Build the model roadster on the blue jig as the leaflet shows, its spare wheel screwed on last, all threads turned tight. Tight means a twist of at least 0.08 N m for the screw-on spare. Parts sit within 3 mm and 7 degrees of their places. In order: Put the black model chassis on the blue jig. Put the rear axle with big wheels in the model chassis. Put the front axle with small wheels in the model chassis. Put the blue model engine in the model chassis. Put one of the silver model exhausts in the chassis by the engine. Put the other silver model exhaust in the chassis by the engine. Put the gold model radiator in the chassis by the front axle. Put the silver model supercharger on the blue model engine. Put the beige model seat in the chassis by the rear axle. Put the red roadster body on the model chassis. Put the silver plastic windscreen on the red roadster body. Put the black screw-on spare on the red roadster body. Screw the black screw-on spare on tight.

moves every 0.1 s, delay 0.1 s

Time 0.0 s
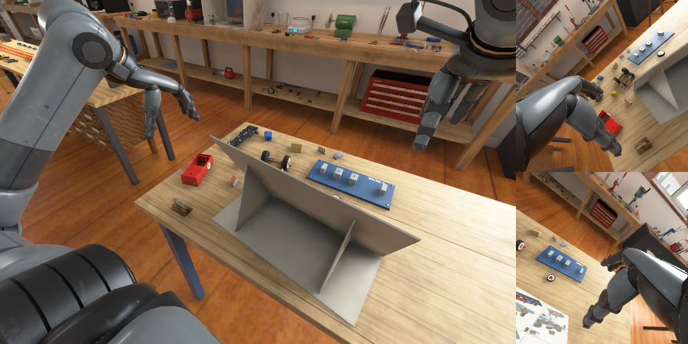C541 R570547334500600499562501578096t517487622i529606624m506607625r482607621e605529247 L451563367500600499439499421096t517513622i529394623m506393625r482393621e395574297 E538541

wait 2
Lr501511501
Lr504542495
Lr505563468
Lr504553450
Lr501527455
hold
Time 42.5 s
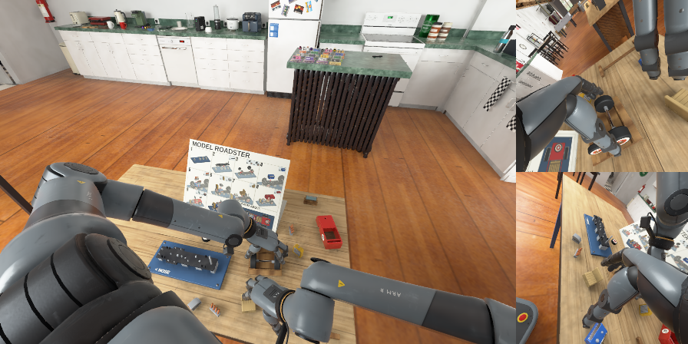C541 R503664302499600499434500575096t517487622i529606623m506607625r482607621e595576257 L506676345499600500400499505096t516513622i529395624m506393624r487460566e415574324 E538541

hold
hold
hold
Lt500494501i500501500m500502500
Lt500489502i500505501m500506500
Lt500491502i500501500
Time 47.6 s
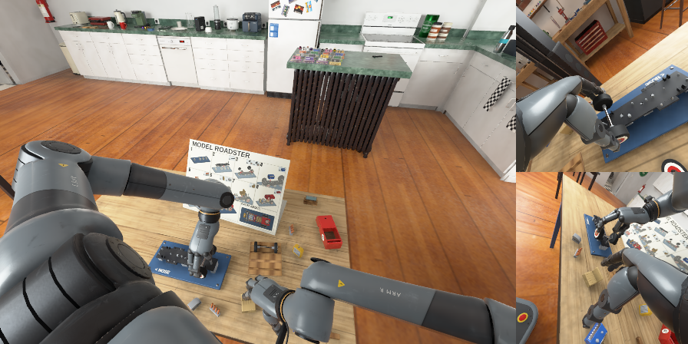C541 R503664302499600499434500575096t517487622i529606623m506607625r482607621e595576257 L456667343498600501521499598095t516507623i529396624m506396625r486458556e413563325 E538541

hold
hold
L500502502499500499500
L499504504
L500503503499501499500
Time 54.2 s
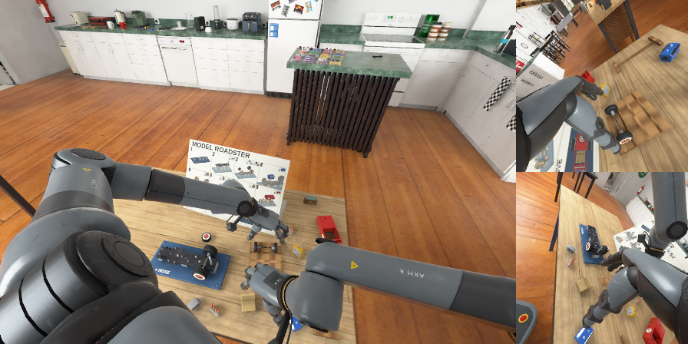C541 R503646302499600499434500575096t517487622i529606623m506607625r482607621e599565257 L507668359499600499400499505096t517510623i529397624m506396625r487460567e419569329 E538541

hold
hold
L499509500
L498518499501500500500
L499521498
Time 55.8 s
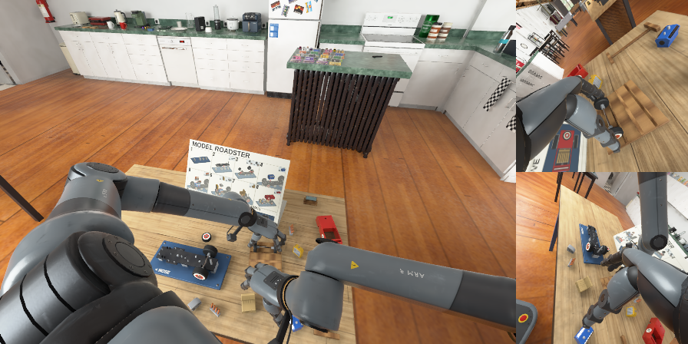C541 R503646302499600499434500575096t517487622i529606623m506607625r482607621e599565258 L507680359499600501400499505090t517508623i528403626m506399625r487460567e422577328 E538541

Lt500502500i501493498m500505500
Lm500505500
Lm500505500
Lm500505500
Lm500505500
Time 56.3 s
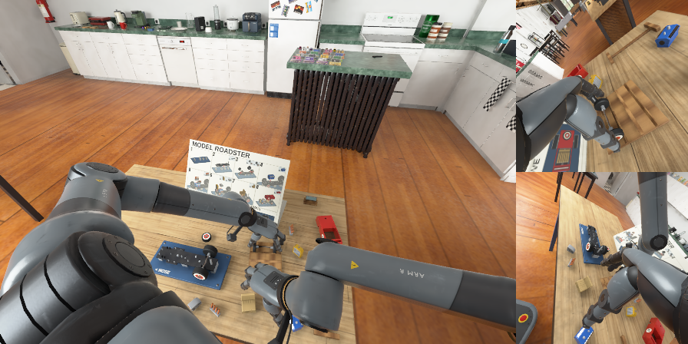C541 R503646302499600499434500575096t517487622i529606623m506607625r482607621e599565258 L507680359499600501400499505088t517508623i528401626m506407625r487460567e422577328 E538541

Lt500496501i500498499m500501500
Lt500487503i500502501m500503500r500500498
Lt500480503i500505501m500506499r500500497
Lt500480503i500505501m500510499
L500500500t500484502i500504501m500512499r500500497
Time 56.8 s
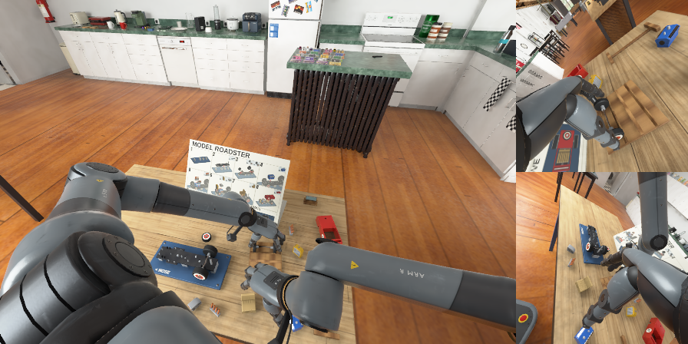C541 R503646302499600499434500575096t517487622i529606623m506607625r482607621e599565258 L507680359499600501400499505082t517504624i528403626m506407625r487460565e422577328 E538541

Li500504501m500515499r500500497
hold
Lr500500497
hold
L499497500
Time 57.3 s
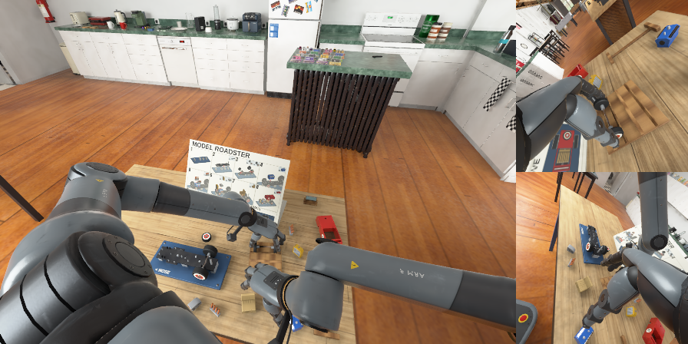C541 R503646302499600499434500575096t517487622i529606623m506607625r482607621e599565258 L507680359499600501400499505079t517503625i528406627m506407624r487460561e422577328 E538541

L498484501500501500500i500501500r500499497
L494471502500503500500
L482469507500508501500
L470475511500513501500
L463485514500517500500r500499499
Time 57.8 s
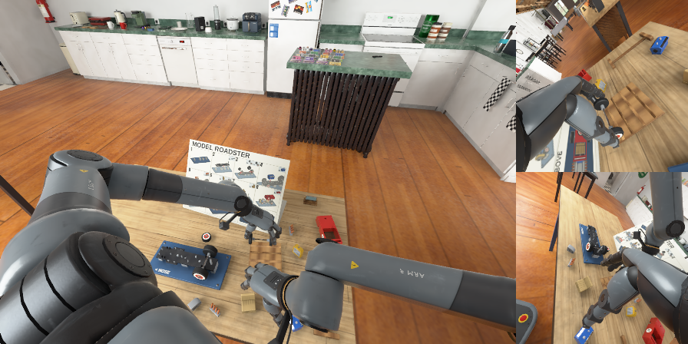C541 R503646302499600499434500575096t517487622i529606623m506607625r482607621e598565258 L501669362499600501401499514080t517503625i528406627m506407625r487459557e418569328 E538541

L460495515499518500500
L459499515499518500500
L459499515499519501500
L458499516499519501500
L459499515499519501500e505503503
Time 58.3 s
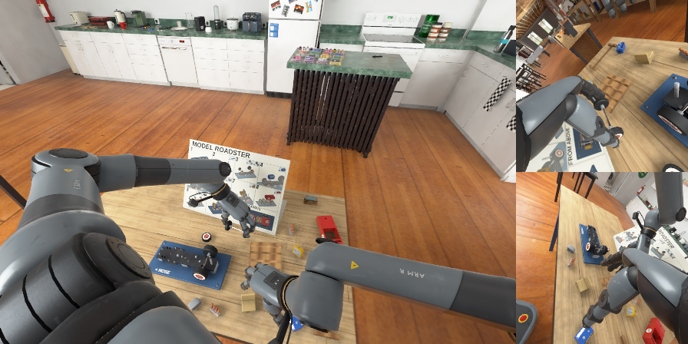C541 R503646302499600499434500575096t517487622i529606623m506607625r482607621e599565258 L479666370499600501412499547080t517503625i528405627m506407625r487458556e415567326 E538541

L460500513500519501500e505503503
L462499510500518501500e505504504
L463499506500518501500
L465499502500518501500
L468499497500519501500
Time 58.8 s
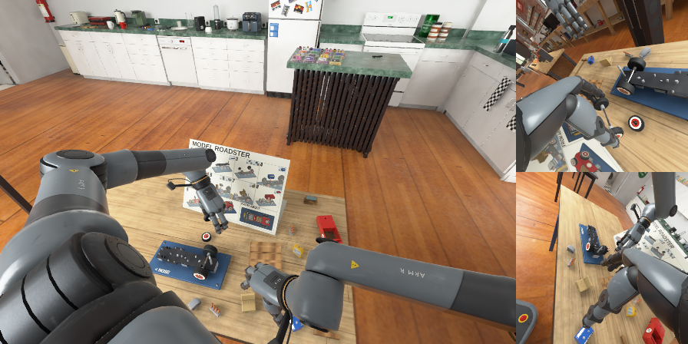C541 R503646302499600499434500575096t517487622i529606623m506607625r482607621e599564257 L458665375500600501433499574080t517503625i528405627m506407625r486458556e417569327 E538541

L470499494500519501500
L471499491500518501500
L472499488499518501500
L474499484499518501500t499486502i500503501r500499500
L475498482500519501500
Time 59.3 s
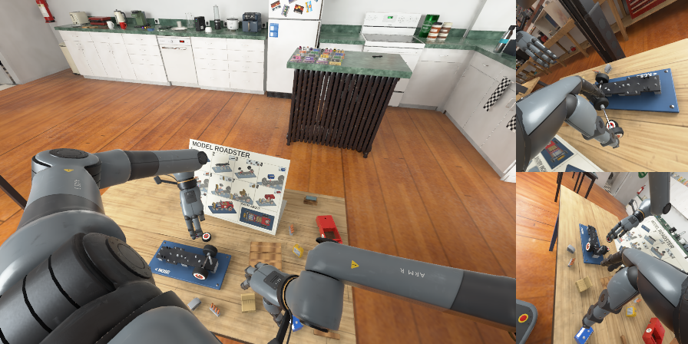C541 R503646302499600499434500575096t517487622i529606623m506607625r482607621e599564258 L442664370500600500464499593080t517503625i528405627m506407625r486458556e415567326 E538541

L476499480500519501500
L477499479500518501500
L478499479500518500500
L477498479499518500500
L477499479499518500500
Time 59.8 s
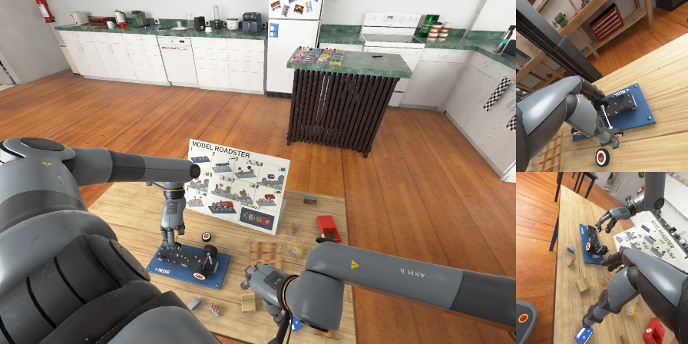C541 R503646302499600499434500575096t517487622i529606623m506607625r482607621e599564258 L428664359499600501499499600080t516503625i528407627m506407625r486457556e410559322 E538541

L479501480500517501500
L485512485500512501500
L492521492500507500500e501510501
L497516497
hold
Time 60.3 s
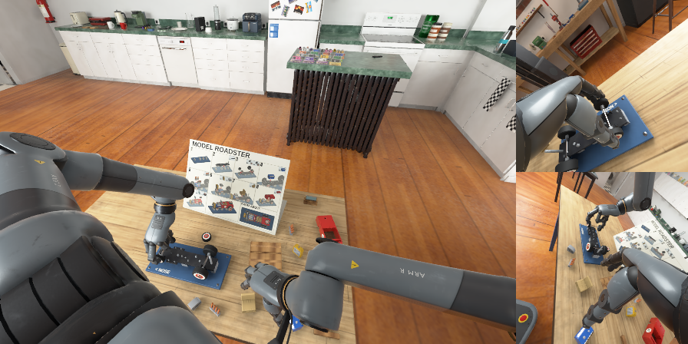C541 R503646302499600499434500575096t517487622i529606623m506607625r482607621e599565258 L420669352499600501521500598080t516503625i528407627m506407625r486457556e407556320 E538541

hold
hold
hold
hold
hold
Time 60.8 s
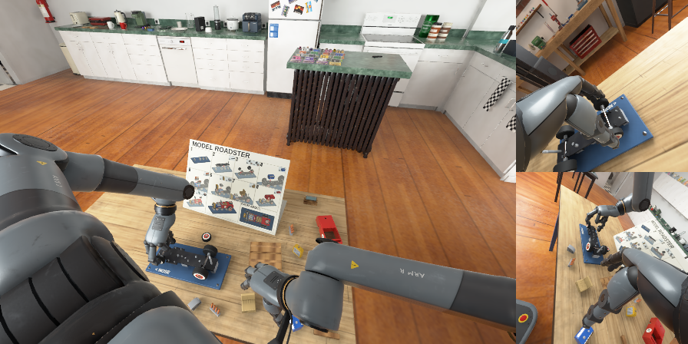C541 R503646302499600499434500575096t517487622i529606623m506607625r482607621e599565258 L420670352499600501522499598080t516503625i528407627m506407625r486457556e407557320 E538541

L499501500499501500500
L498502499498502500500
Lt500487502m500513499
hold
L500503500
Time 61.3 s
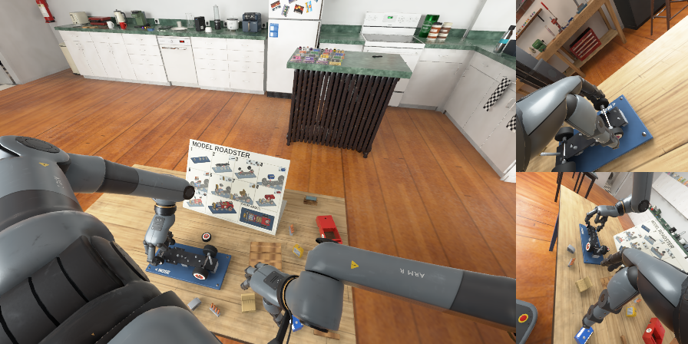C541 R503646302499600499434500575096t517487622i529606623m506607625r482607621e599565258 L419670351499600499523501597080t516503625i528407627m506407625r486457556e408558320 E538541

L500507500
L501509500
L500508500
L500505500
hold
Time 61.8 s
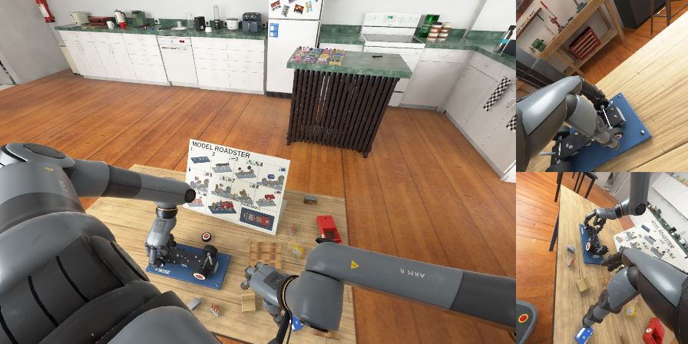C541 R503646302499600499434500575096t517487622i529606623m506607625r482607621e599565258 L419674351499600499523501597080t516504624i528407627m506407625r486457556e408561321 E538541

hold
hold
hold
hold
hold
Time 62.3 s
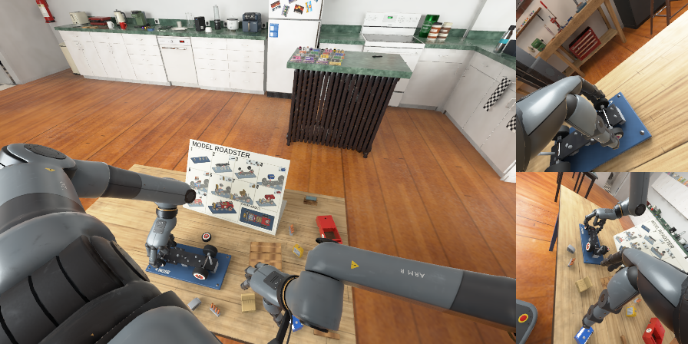C541 R503646302499600499434500575096t517487622i529606623m506607625r482607621e599565258 L419674351499600499523501597080t516504624i528407627m506407625r486457556e408561321 E538541

hold
Lt501491502i500501500m500509500
Lt500497500m500503500
Lt500501500i500499500m500499500
Li500499500m500498500
Lt500501500i500498500m500498500
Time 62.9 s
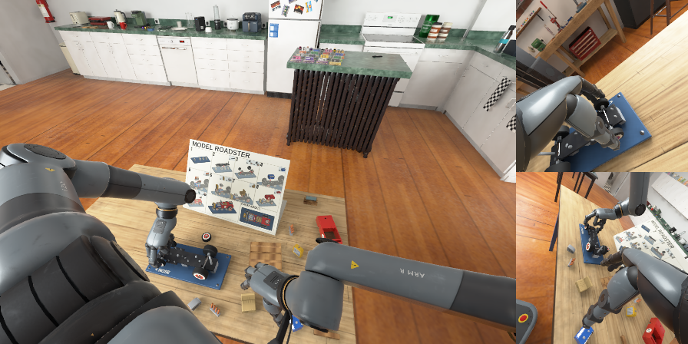C541 R503646302499600499434500575096t517487622i529606623m506607625r482607621e599565258 L419674351499600499523501597083t516506624i528406627m506406625r486457556e408561321 E538541

hold
hold
hold
Lt499508498i500495499m500494500
hold
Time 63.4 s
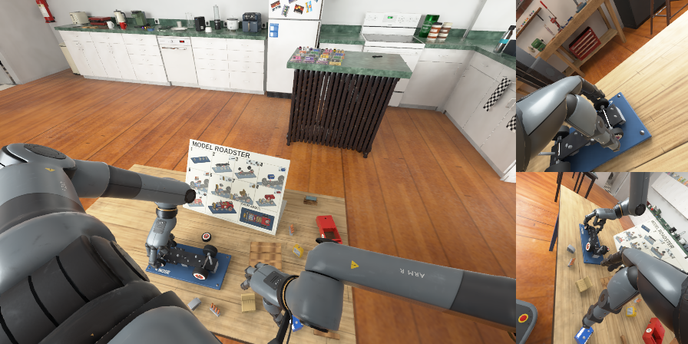C541 R503646302499600499434500575096t517487622i529606623m506607625r482607621e599565258 L419674351499600499523501597085t516506624i528405627m506405625r486457556e408561321 E538541

hold
Li501495498
Li501495499
hold
Li500496499
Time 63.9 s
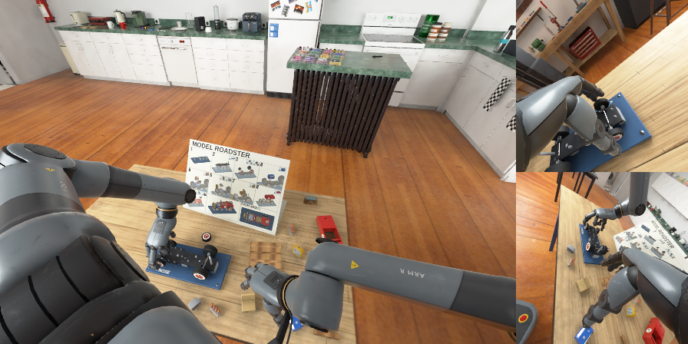C541 R503646302499600499434500575096t517487622i529606623m506607625r482607621e599565258 L419674351499600499523501597096t515514621i529399625m506399625r486457556e408561321 E538541

Li500498499
hold
hold
Li500502501
L500499499i500503501
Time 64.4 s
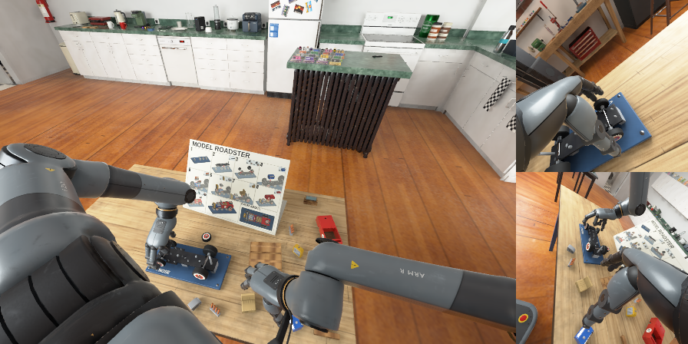C541 R503646302499600499434500575096t517487622i529606623m506607625r482607621e599565258 L419674351499600499523501597096t515514621i529397624m506399625r486457556e408561321 E538541

L500493499i500502501
L500487500i500498500
L500485500i500498500
L500487500i500498499
L501493499
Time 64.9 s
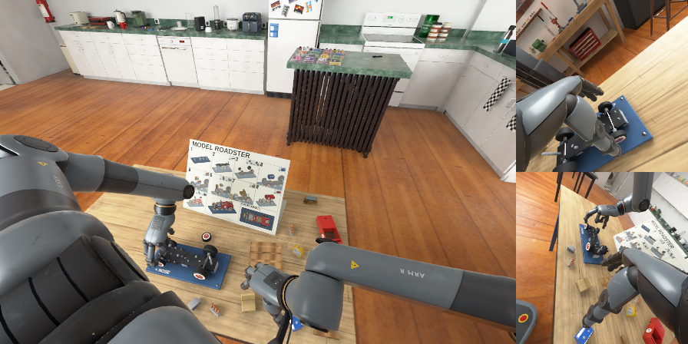C541 R503646302499600499434500575096t517487622i529606623m506607625r482607621e599565258 L419669351499600499523501597096t515514621i529397625m506399625r486457556e408557320 E538541

L500498500i500499500
L500500500i500502501
hold
Li500499500
Li500498500
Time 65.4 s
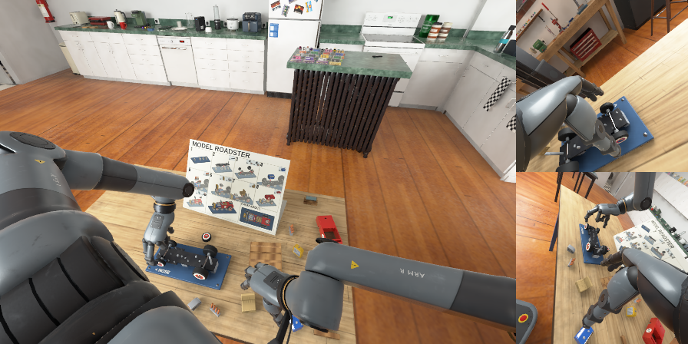C541 R503646302499600499434500575096t517487622i529606623m506607625r482607621e599565258 L420668351499600499523501597096t515514621i529398625m506399625r486457556e407556320 E538541

hold
hold
Li500501501
Li500503501
Li500501501
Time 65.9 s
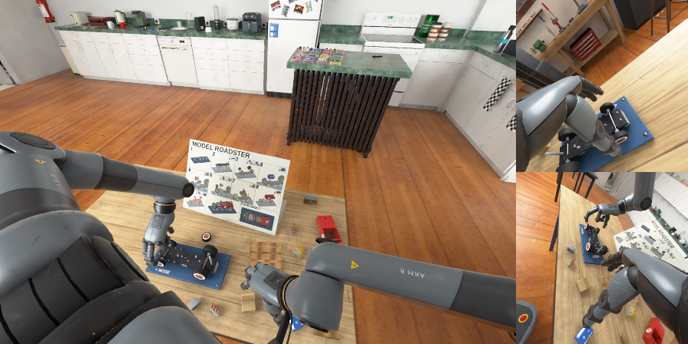C541 R503646302499600499434500575096t517487622i529606623m506607625r482607621e599565258 L420668351499600499523501597096t515514621i529396624m506399625r486457556e407556320 E538541

Li500499500
hold
hold
hold
hold
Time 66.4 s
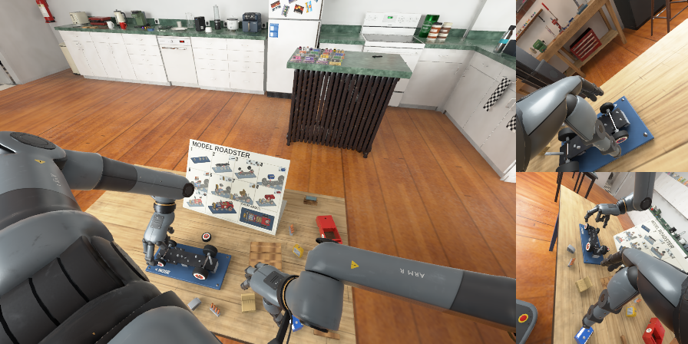C541 R503646302499600499434500575096t517487622i529606623m506607625r482607621e599565258 L420668351499600499523501597096t515514621i529398625m506399625r486457556e407556320 E538541

hold
hold
hold
hold
hold
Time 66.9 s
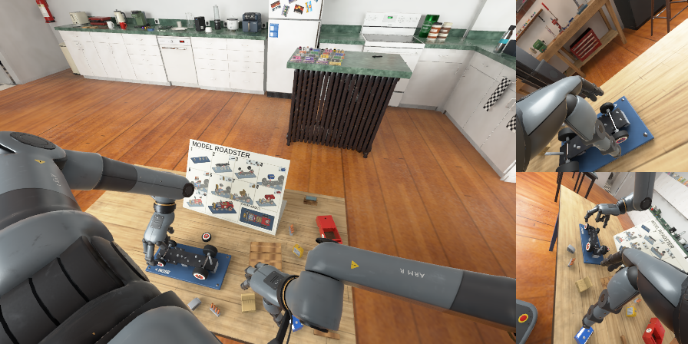C541 R503646302499600499434500575096t517487622i529606623m506607625r482607621e599565258 L420668351499600499523501597096t515514621i529398625m506399625r486457556e407556320 E538541

R515502495500501500500 L510491495t501487503i500504500m500505500r500503510
R532505490500503499500 L522484490i499510500
R544507486500504500500 L536488484500499500500i499510500
R550508483499505500500 L547496479500498500500t501494501m500505500
R551508483499506500500e528492460 L551500478500498500500t500496500i500499499m500505500r500500501
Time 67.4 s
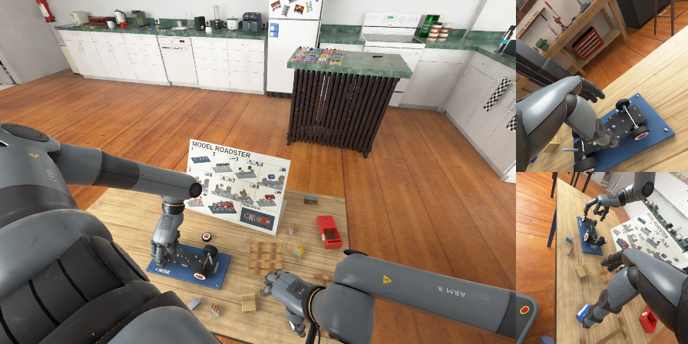C541 R518648297499600499437500578096t517487622i529606623m506607625r482607621e606562250 L431664346499600499522501597079t516502624i528409626m506404625r487460566e408552320 E538541

R550509484500506500500e524490460 L550501479500498500500i500500499
R550509485500505499500e519487462 L549501479500498500500t500497500
R550508485500505499500e515484464 L549501478500498499500t500497500i500502500m500502500
R550508484499505500500e511481468 L550501477500498499500t500500499i500501500m500501500
R550508484499505500500e506472479 L551501478500497500500t500497500i500503500m500502500
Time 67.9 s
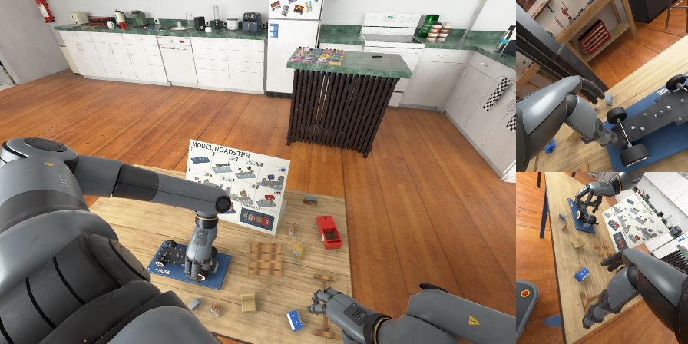C541 R546654288499600499446500584096t517487622i529606623m506607625r482607621e619556228 L459665334499600500519501598071t517497624i528409625m506409625r487460567e410560323 E538541

R550508484500506499500e501466490 L550500478499496500500t500501500i500499500m500499500
R550508485500506499500e500469490 L549501478499495499500i500499500m500499500
R550508485499505500500 L549501478500493499500m500499500
R550509484499505500500 L549501477500491500500
R550508484499505499500 L550500476500489500500e521523506
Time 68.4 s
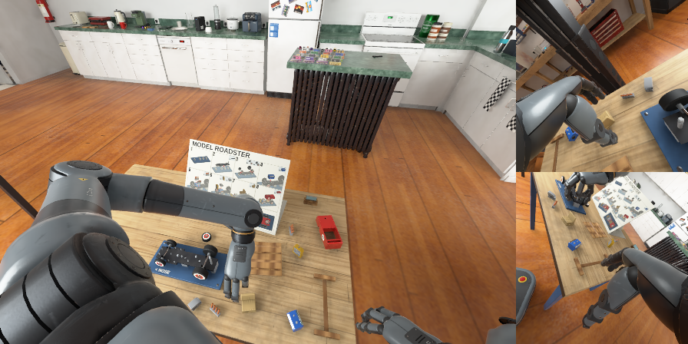C541 R571657280499600499454501589096t517487622i529606623m506607625r482607621e620540220 L484665323499600499510501599072t517498624i528409625m506409625r487460567e418574326 E538541

R549508484499505499500 L550501476500487499500
R542507487500505500500 L549501477500485499500
R532506490500504500500 L548501477500484500500
R518503494 L548501476500484500500
L546503477500485499500
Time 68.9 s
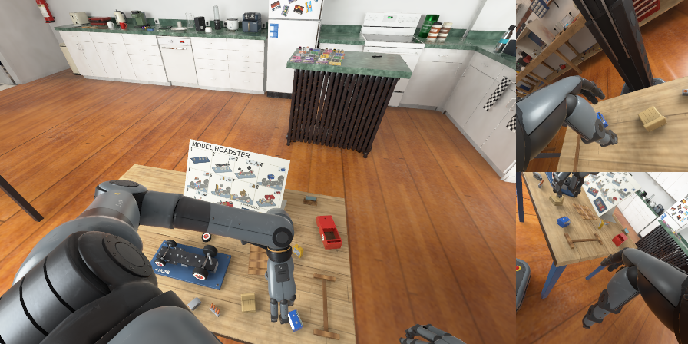C541 R595661273499600499463501593096t517487622i529606623m506607625r482607621e619533219 L511665310498600499485501599072t517498624i528409625m506409625r487460567e430588328 E538541

R500500500 L533513484500489499500
L518521492500493499500
L506516497
hold
hold
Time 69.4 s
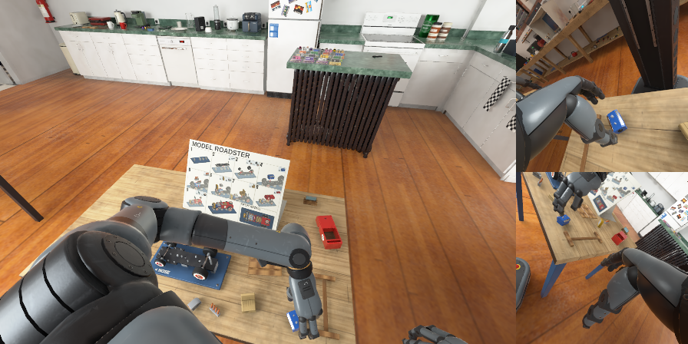C541 R596661272500600499463501593096t517487622i529606623m506607625r482607621e618533220 L527672303499600499468501595072t517498624i528409625m506409625r487460567e439598326 E538541

hold
hold
hold
L500500500
hold
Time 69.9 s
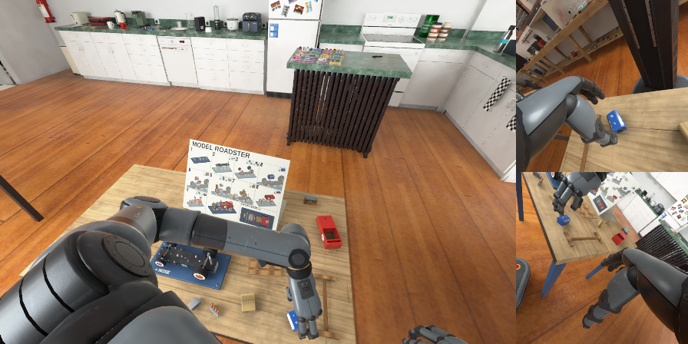C541 R596661272500600499463501593096t517487622i529606623m506607625r482607621e618533220 L527672303499600499468501595072t517498624i528409625m506409625r487460567e439598326 E538541

hold
hold
hold
hold
hold
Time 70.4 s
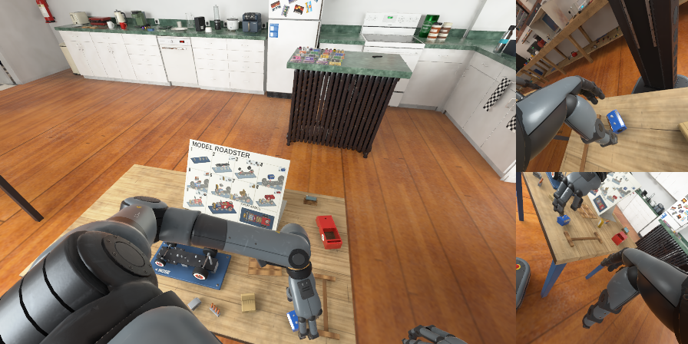C541 R596661272500600499463501593096t517487622i529606623m506607625r482607621e619533220 L527672303499600499468501595072t517498624i528409625m506409625r487460567e439598326 E538541

hold
hold
hold
hold
hold
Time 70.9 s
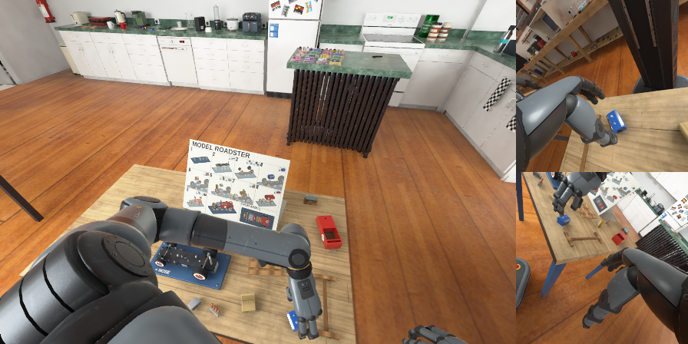C541 R596661272500600499463501593096t517487622i529606623m506607625r482607621e619533220 L527672303499600499468501595072t517498624i528409625m506409625r487460567e439598326 E538541

hold
hold
hold
hold
hold
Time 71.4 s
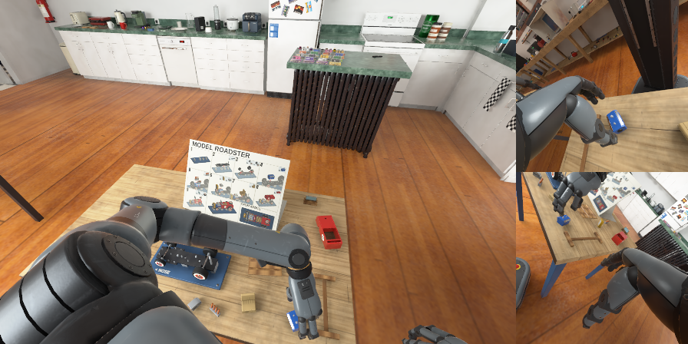C541 R596661272500600499463501593096t517487622i529606623m506607625r482607621e619533220 L527672303499600499468501595072t517498624i528409625m506409625r487460567e439598326 E538541

hold
hold
hold
hold
hold
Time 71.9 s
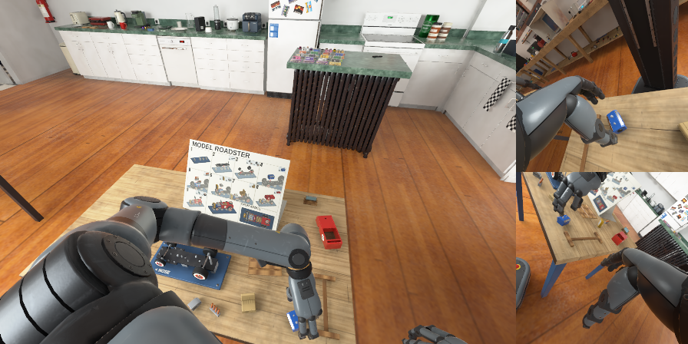C541 R596661272500600499463501593096t517487622i529606623m506607625r482607621e619533220 L527672303499600499468501595072t517498624i528409625m506409625r487460567e439598326 E538541

hold
hold
L500513500500500501500t500499500i500502500m500502500
L500525501501500501500t500496500i500505500m500505500
L500527501501499501500
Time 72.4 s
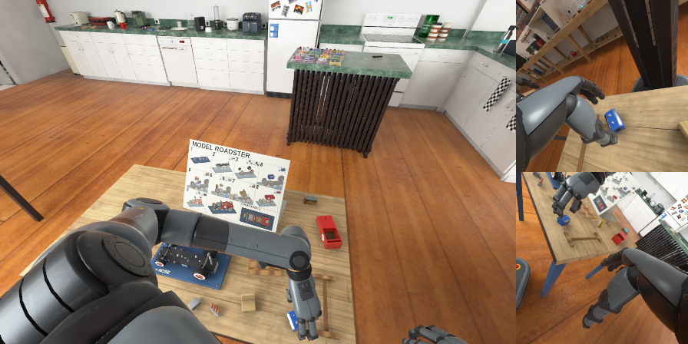C541 R596661272500600499463501593096t517487622i529606623m506607625r482607621e619533220 L527674303499600499468501595072t517498624i528410625m506409625r487460567e439598325 E538541

L499522500t500496500i500505500m500505500
L499513500t500496500i500505500m500505500
Li500505500m500505500
Lt500496500i500505500m500505500
Lt500496500i500505500m500505500
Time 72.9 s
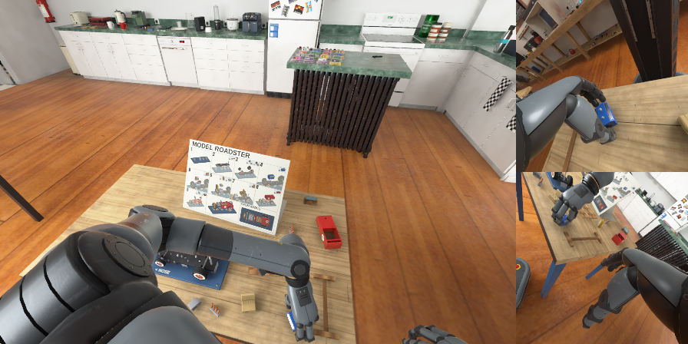C541 R596661272500600499463501593096t517487622i529606623m506607625r482607621e619533220 L527684303498600499467500594057t517492624i527418625m506418625r487460567e442602323 E538541

Lt500496500i500505500m500505500
Lt500496500i500505500m500505500
Lt500496500i500505500m500505500
Lt500496500i500505500m500505500
Lt500496500i500505500m500505500
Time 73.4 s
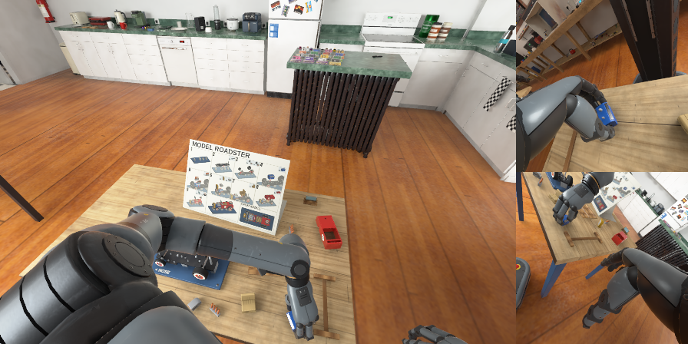C541 R596661272500600499463501593096t517487622i529606623m506607625r482607621e619533220 L527684303498600499467500594044t517486624i526425625m506425625r487460567e442602323 E538541

Lt500495500i500505500m500506500
Lt500496499i500501499m500502499
Lt501488498i500504499m500504498r500500498
Lt501480496i499507498m500507497r500500497
Lt501480496i499509498m500509497
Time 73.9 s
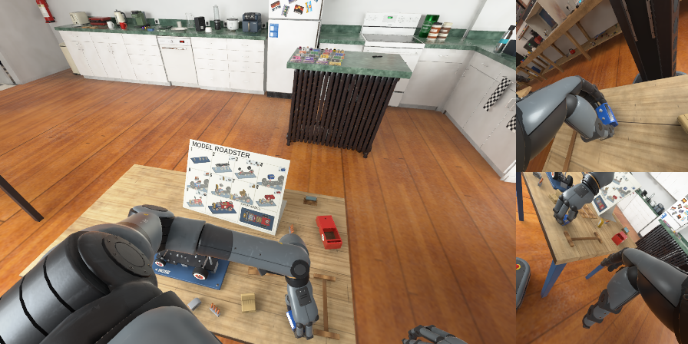C541 R596661272500600499463501593096t517487622i529606623m506607625r482607621e619533220 L526684303498600500467500594040t517484623i526428624m506428625r487460566e442602323 E538541

Lt501480496i499511498m500511497r500500497
Lr500500497
R491498505500498500500 L499488500
R480495513500494500500 L497473501r500500497
R469492520500490500500 L490465503500497500500
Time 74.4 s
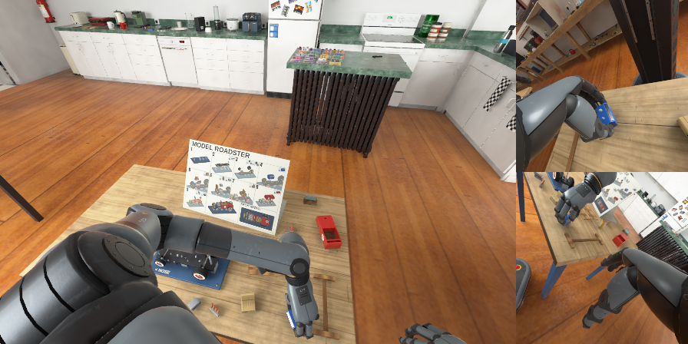C541 R595661273500600499462501592096t517487622i529606623m506607625r482607621e618533220 L526682303498600500467500594038t517483623i526428624m506428625r487460561e441601324 E538541

R462491524500488500500 L480464505500493500500
R459491525500488500500 L468471508500490500500r500499498
R459490525500488500500 L459482511500487500500
R459490525500488500500 L453491513500485500500
R459490526500488500500 L451496514500484500500r500499498e458454489
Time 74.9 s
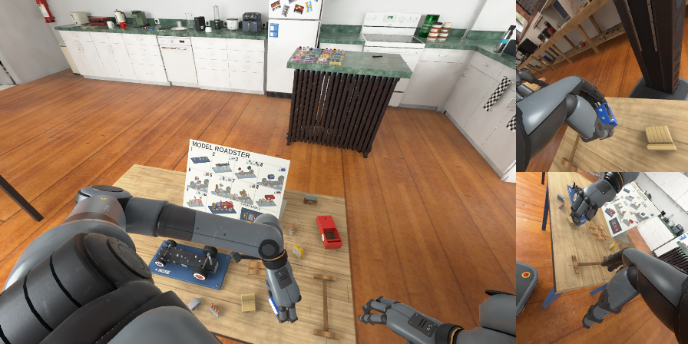C541 R573656287500600498441501581096t517487622i529606623m506607625r482607621e611529237 L511665307498600500451499587038t517483623i526428624m506428625r487459558e423588324 E538541

R460490525500487501500 L451498515500484500500
R460490525500487501500 L451499517500485500500
R460490525500488500500 L452499518500485500500
R460490525500488500500 L453499520500486500500
R460491524500488500500 L453499522500487500500
